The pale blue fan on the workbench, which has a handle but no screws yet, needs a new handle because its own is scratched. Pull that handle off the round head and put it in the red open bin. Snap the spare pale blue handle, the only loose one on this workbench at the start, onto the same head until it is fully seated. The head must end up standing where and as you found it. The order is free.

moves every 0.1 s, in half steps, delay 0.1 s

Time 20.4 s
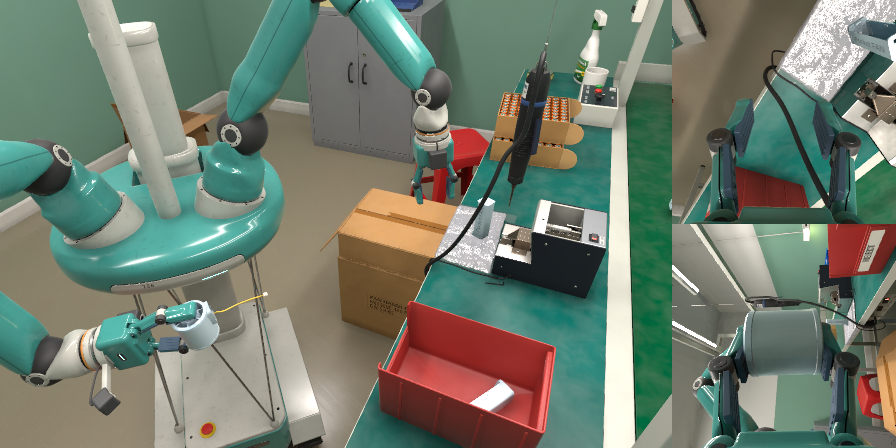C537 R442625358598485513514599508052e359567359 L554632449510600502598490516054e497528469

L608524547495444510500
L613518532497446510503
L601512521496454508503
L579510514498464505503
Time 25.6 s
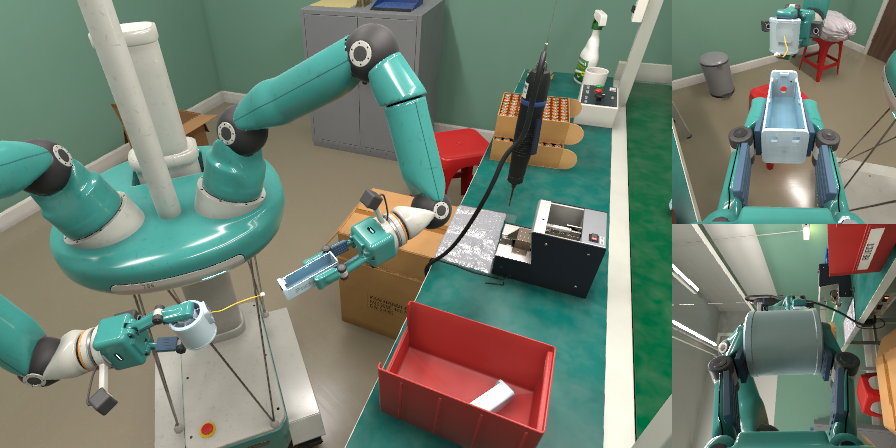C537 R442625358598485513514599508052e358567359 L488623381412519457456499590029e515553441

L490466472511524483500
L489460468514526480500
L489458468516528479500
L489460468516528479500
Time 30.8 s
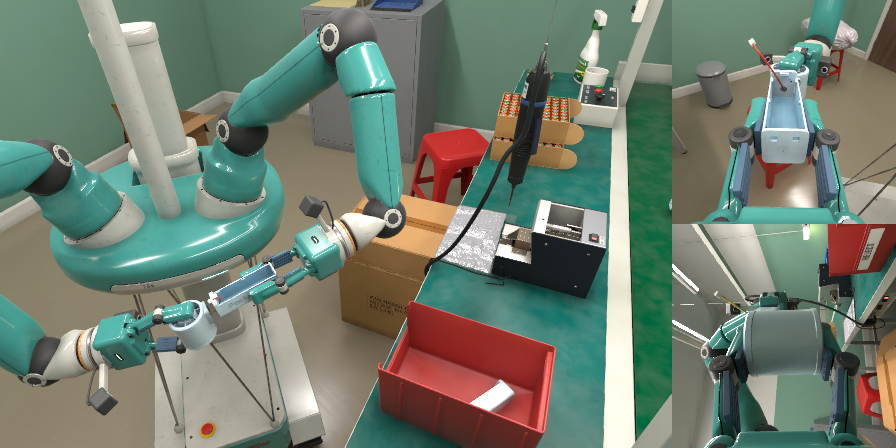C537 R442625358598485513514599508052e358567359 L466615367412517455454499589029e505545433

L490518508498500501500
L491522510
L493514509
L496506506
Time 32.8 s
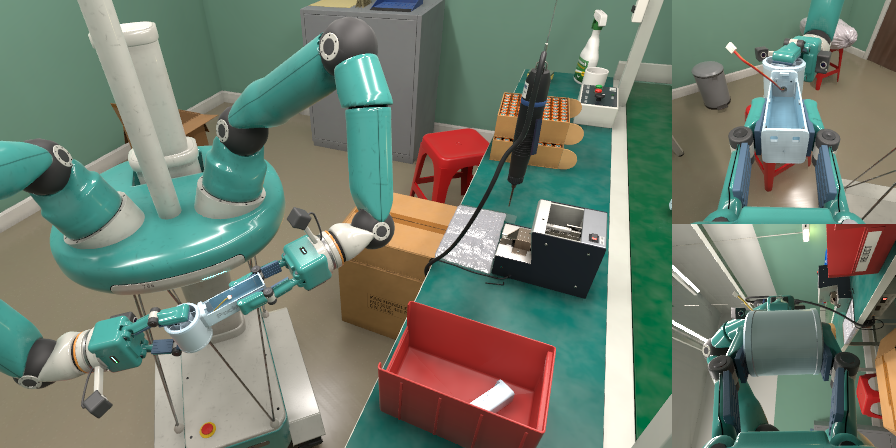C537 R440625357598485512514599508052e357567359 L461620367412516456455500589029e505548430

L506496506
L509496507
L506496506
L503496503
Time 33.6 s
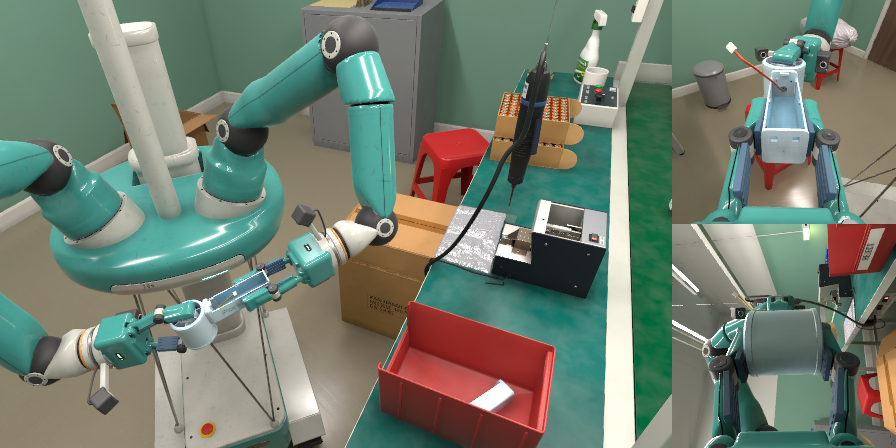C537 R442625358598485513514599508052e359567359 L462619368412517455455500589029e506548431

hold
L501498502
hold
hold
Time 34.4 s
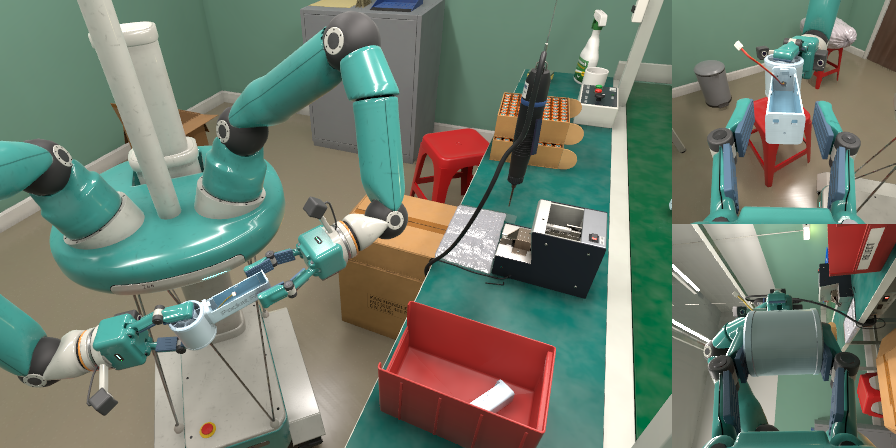C537 R442625358598485513514599508052e358567359 L470616372412518455455502589053e507546436

L526462520474510469500
L501466508465514455500
L485468501460518448500
L480468498459522449500
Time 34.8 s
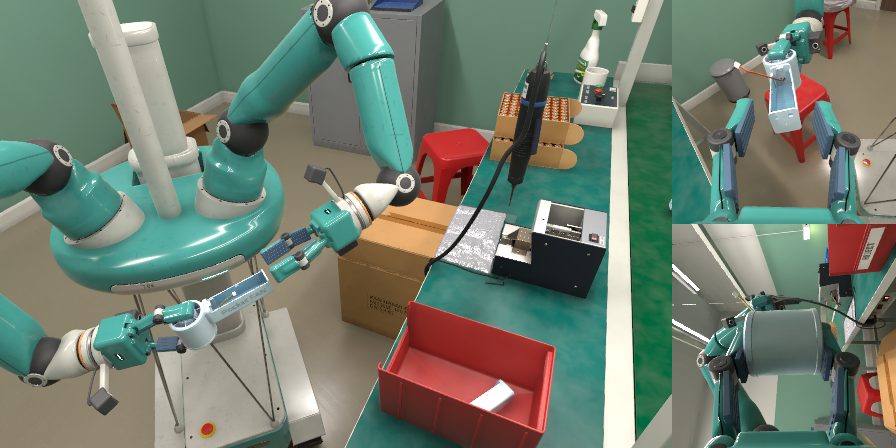C537 R442625358598485513514599508052e358567359 L472609375416534458470536589053e500536443

L478466497461526450500
L478466497463528449500
L478466499463530449500
L478466499464534451500
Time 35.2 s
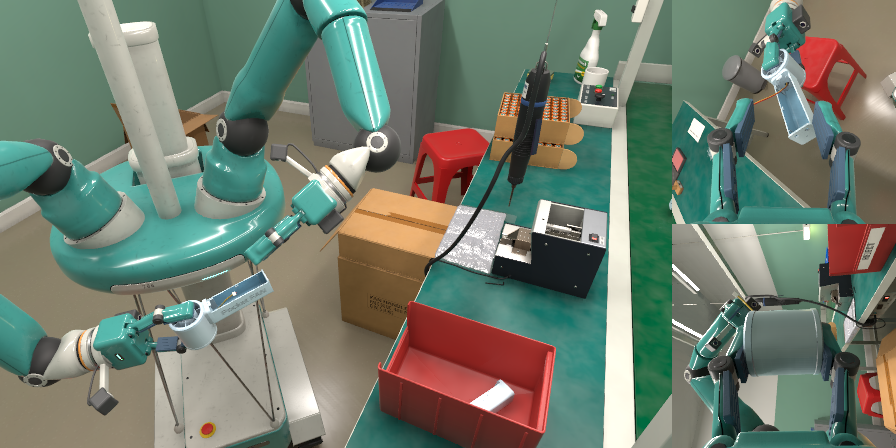C537 R442625358598485513514599508052e359567359 L467601374426556463514567573053e491527450

L478468497466538453500
L479470495471540453500
L478474493471542455500
L476478493474544456500
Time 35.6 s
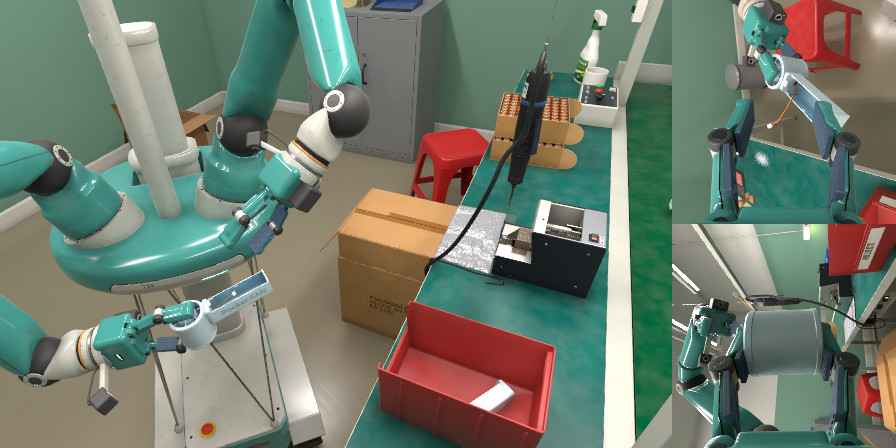C537 R442625358598485513514599508052e358567359 L463596373437571469552569550053e484522453

L476484492476546457503
L475490490478550457500
L476496485479552459506
L476500485482552462500
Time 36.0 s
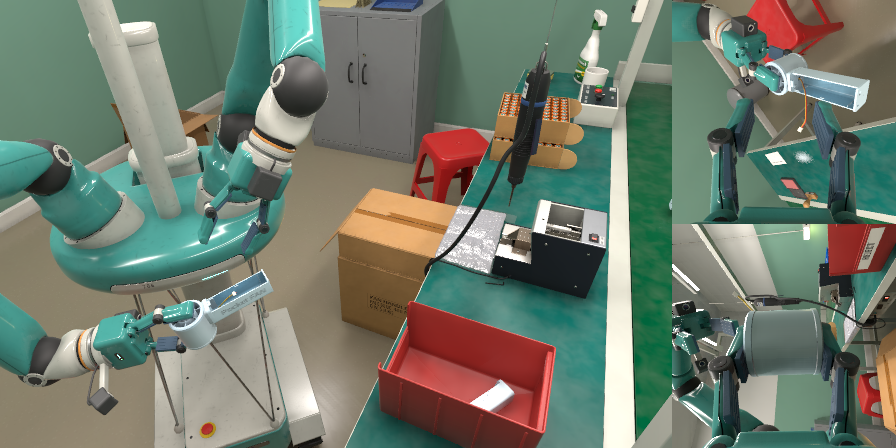C537 R442625358598485513514599508052e359567359 L457595369454586477587548508053e480521451

L473504484487554462509
L472508482489556462500
L472510480491558463511
L472512480494560466500
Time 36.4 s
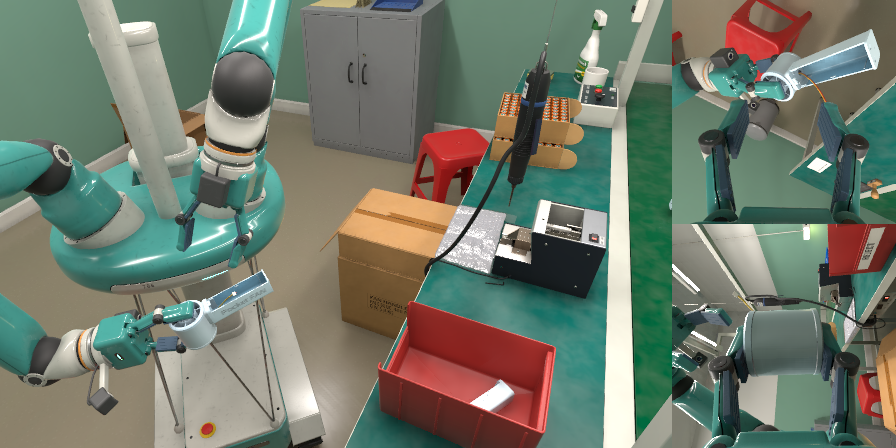C537 R442625358598485513514599508052e358567359 L451597365473595487591521465065e475521443

L472514480498560469503
L473514478499560468500
L474514480502562470503
L474514482505562473500
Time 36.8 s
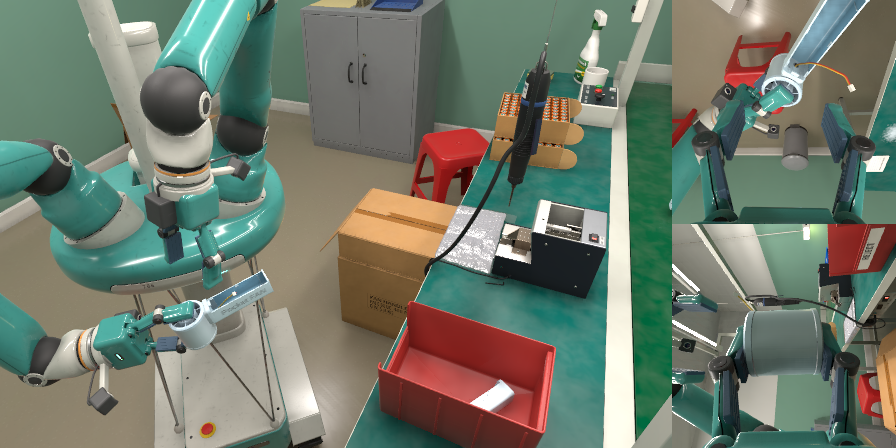C537 R442625358598485513514599508052e358567359 L446600361489599495572504430072e468523432

L478524485507554476500
L481540488507540483500
L488558491505524490500
L497574497501510496500
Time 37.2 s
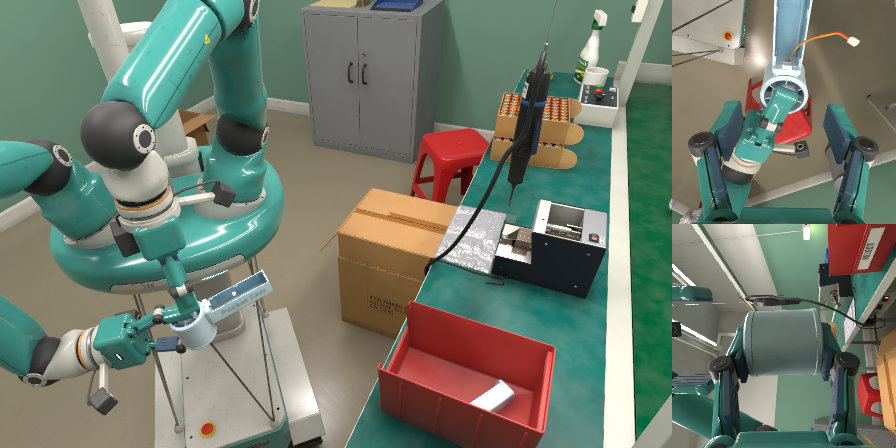C537 R442625358598485513514599508052e358567359 L442609358502600502547500412072e461528422

L501570502
L501548504
L501526502500500500460
L501508502500500500460
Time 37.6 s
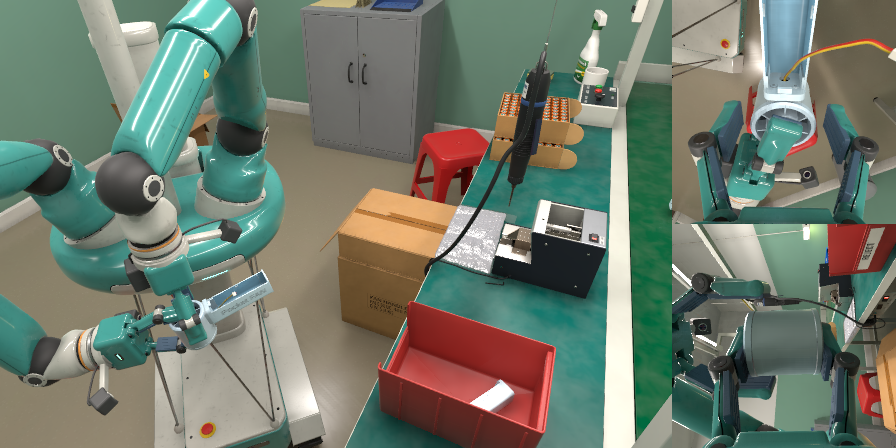C537 R442625358598485513514599508052e358567359 L442621358503600502545500411072e461530418

L501498502498498501460
L499496503498498501460
L499496503500500500460
L500498500500500500490
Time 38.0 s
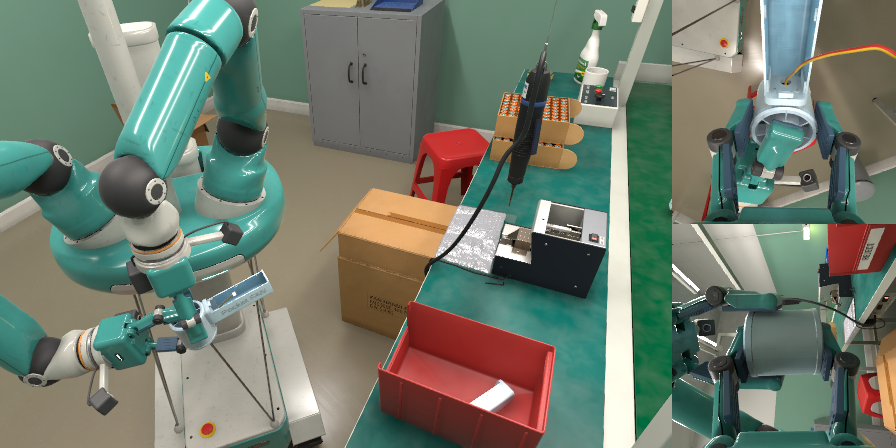C537 R442625358598485513514599508052e358567359 L442621358503600501546500411053e461530418

L500498500500500500490
L500498500500500500490
R499496503500500500524
hold
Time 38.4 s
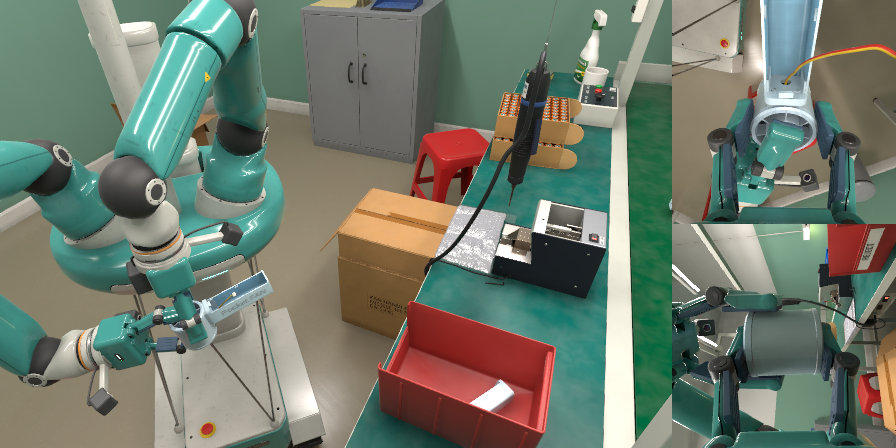C537 R442625358598485513514599508052e358567359 L442621358503600501546500411053e461530418

hold
hold
R500498500
hold
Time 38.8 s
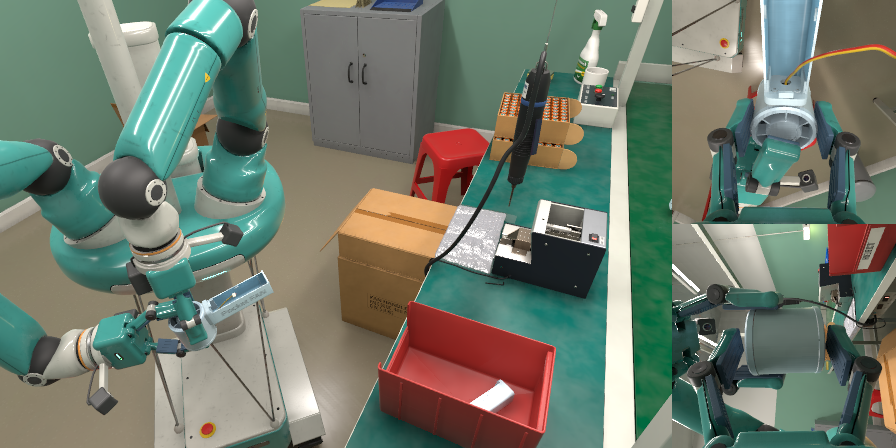C537 R442625358598485513514599508076e358567359 L442621358503600501546500411053e461530418

hold
hold
R454504495 L517492511
R409512490 L537490521
R392514488 L551490531500492500500
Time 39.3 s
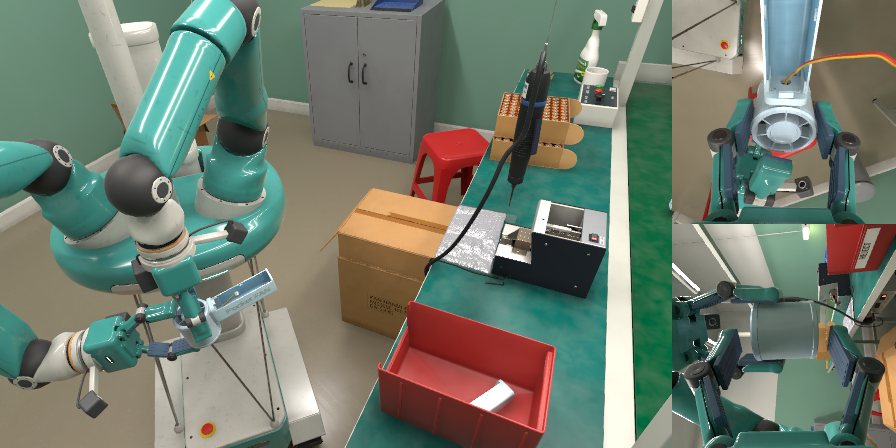C537 R432626357598485512514599508076e350568359 L446621360503600501546500411053e464529420

R401512490 L558492537500480500500
R439506494 L560500543500458500500
L557506548501440497500
R498498501 L556510550501432497500
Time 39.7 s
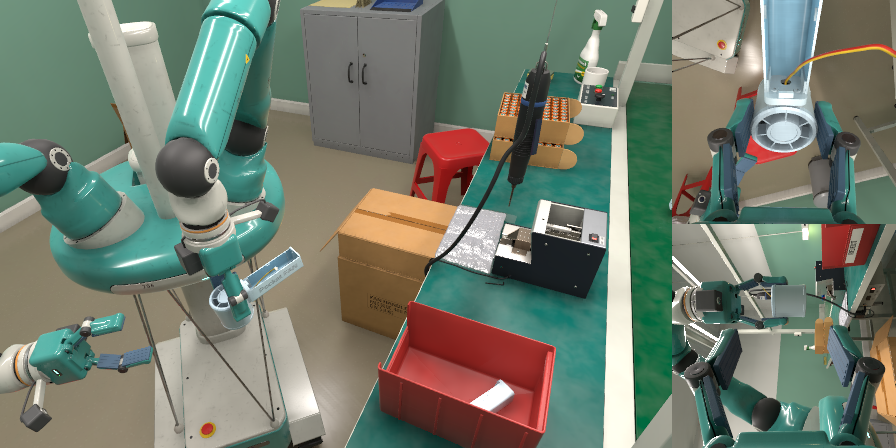C537 R418628355598485512514599508076e339569359 L459621369502600502570500429053e471526428

L555510548501430497500
L553508549501430497500
L553508549501430497500
L553510549501430497500
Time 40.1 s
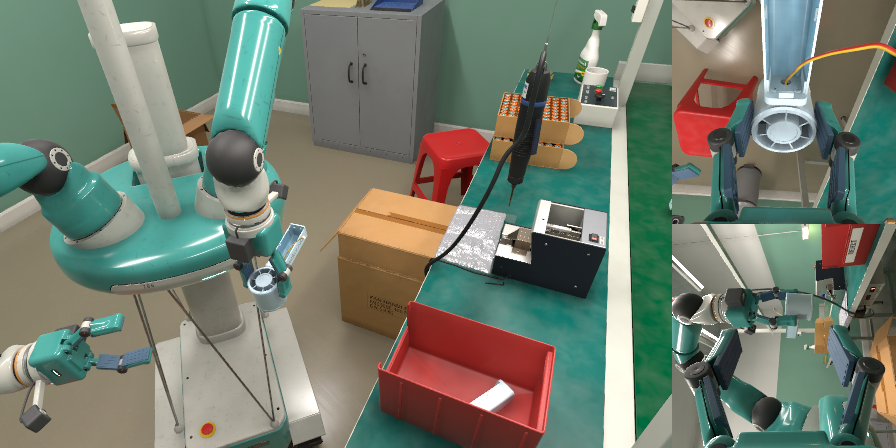C537 R418628355598485513514599508076e339569359 L471624379502600503597499475053e478525436

L553510549501432497500
L553510549501432496500
L553510549501430496500
L555510548501430496500
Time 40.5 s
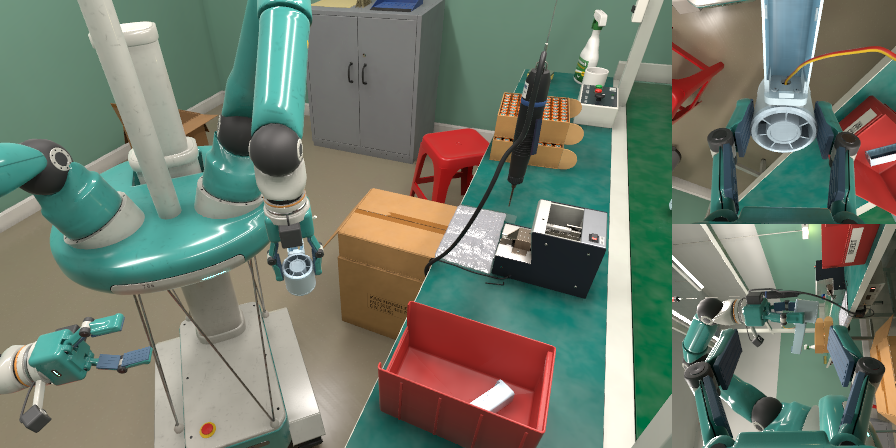C537 R418628355598485513514599508076e339569359 L482627390502600505596497527053e482524444

L555510548502430495500
L553510549502430495500
L553508549501432496500
L553508549501432496500
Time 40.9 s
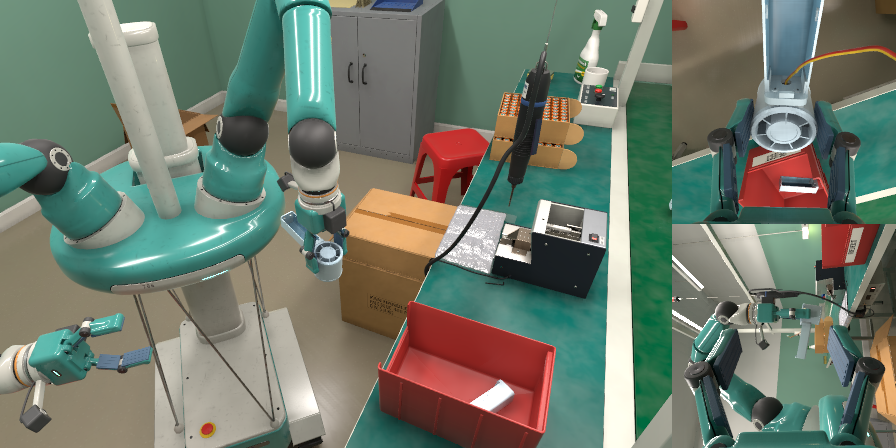C537 R418628355598485513514599508076e339569359 L494630401502600507569494572053e486524451

L553510549502430495500
L553510547502430493500
L555510546502432493500
L557512541502432493500
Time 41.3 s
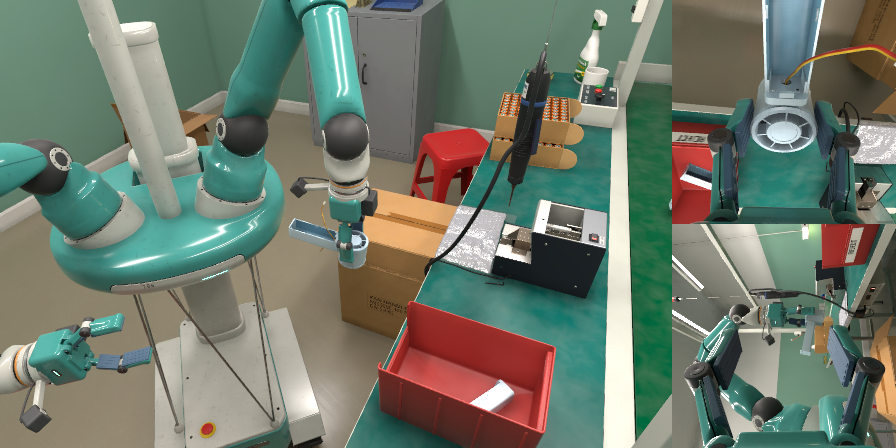C537 R418628355598485513514599508076e339569359 L506633411501600508523491597053e489524456

L558516532502430493500
L559520522502430493500
L559522511502432493500
L562524501501432491500
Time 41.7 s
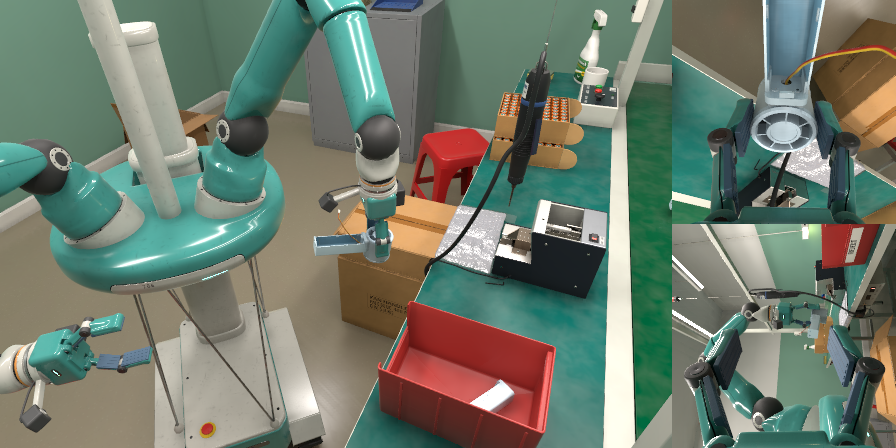C537 R418628355598485513514599508076e339569359 L521638417501599511463490593053e494528455

L564526496501432491500
L565528492501432491500
L566528489501430491500
L564528490501430491500
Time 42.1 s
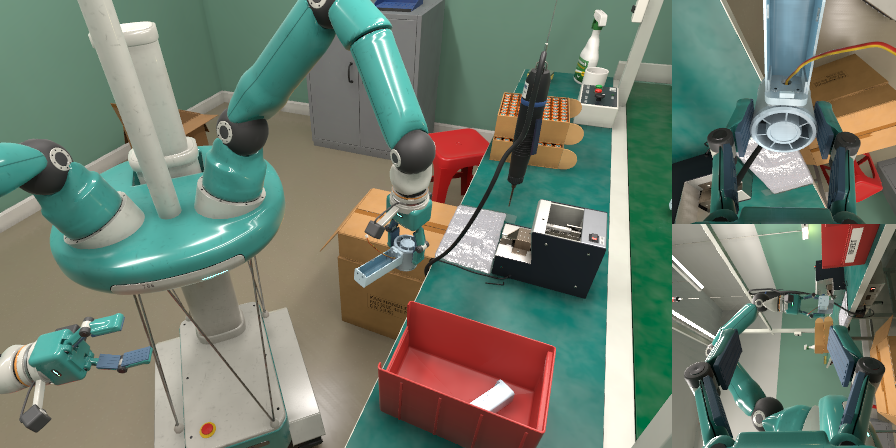C537 R418628355598485513514599508076e339569359 L534644415501599512425492566053e503536449

L565528492501432491500
L564528490500432489500
L560532489500436489500
L551542488499454492500
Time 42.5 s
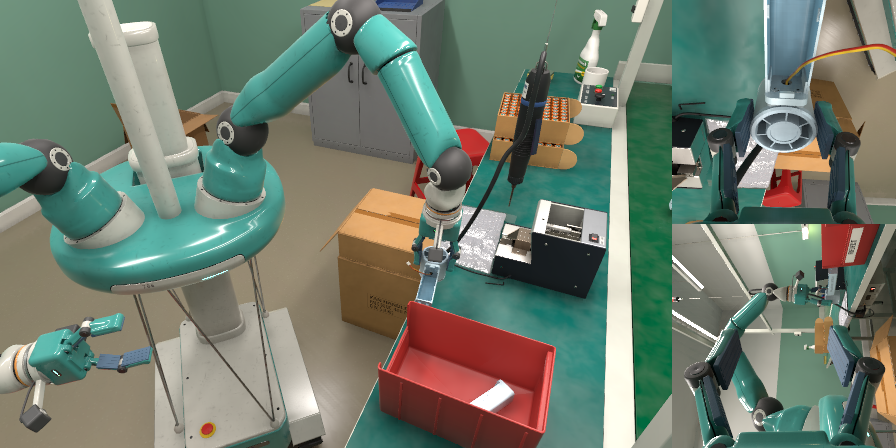C537 R418628355598485513514599508076e339569359 L548651413501599514402498520053e511546444

L540550488499476496500
L523544494499490498500
L508530497
L500512500
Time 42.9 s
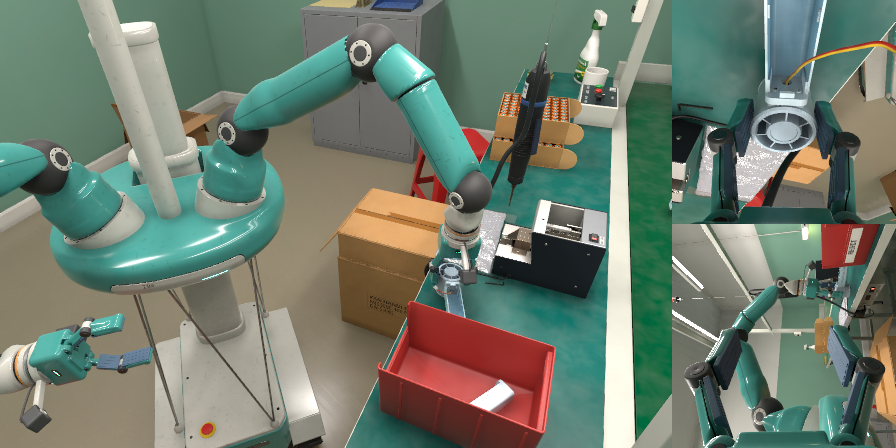C537 R418628355598485513514599508076e339569359 L554661411500599514400499509053e516554441

L498502501500502500524
hold
L500498500
hold
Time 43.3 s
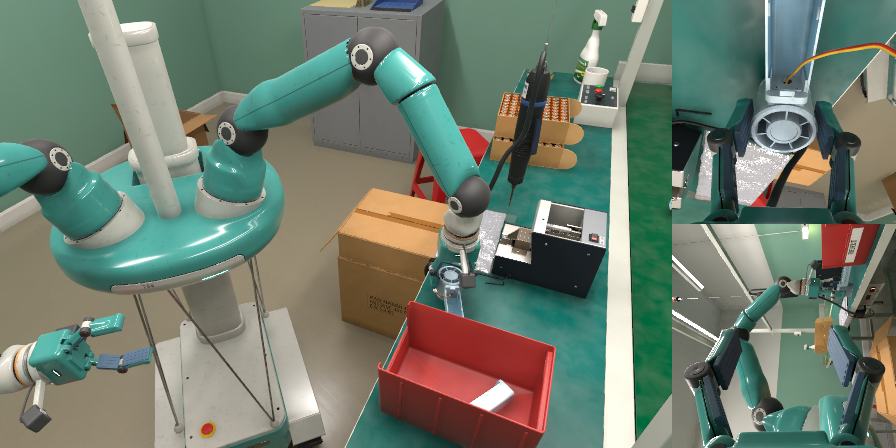C537 R418628355598485513514599508076e339569359 L554662411501599514400499509061e516555441

hold
hold
L498490501
L496452495
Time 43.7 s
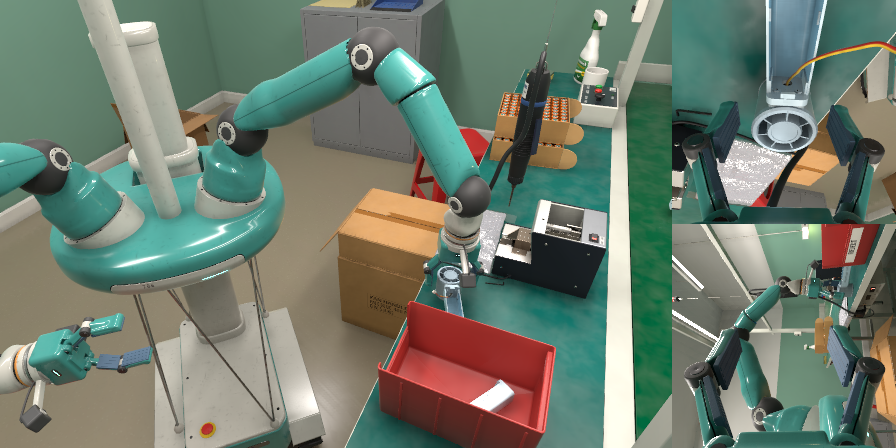C537 R418628355598485513514599508076e339569359 L553660411500599514400499509077e516555441

L490414491
L470400494
L453414500
L466450501
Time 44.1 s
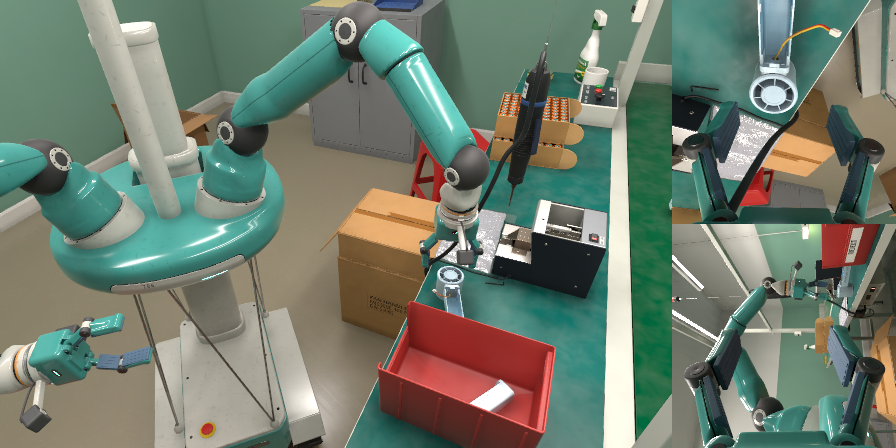C537 R418628355598485513514599508076e339569359 L548643410501599513400500509077e508542445

L488482502
hold
hold
hold
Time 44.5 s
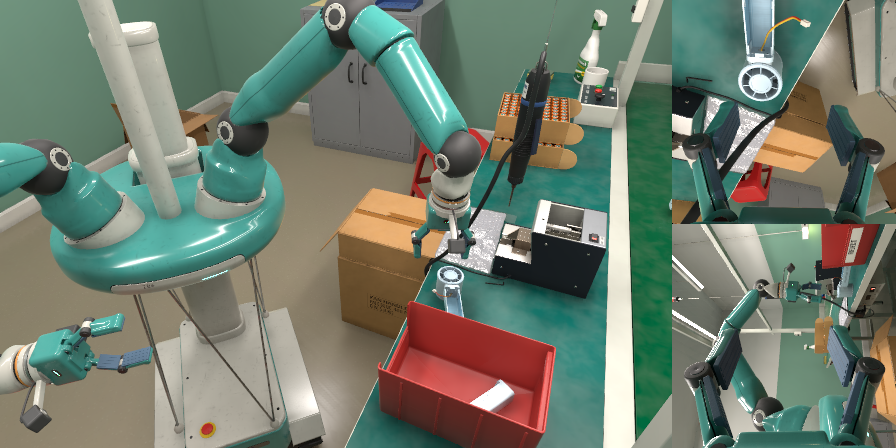C537 R418628355598485513514599508076e339569359 L546641410501599514400499509077e507541445

hold
hold
hold
hold
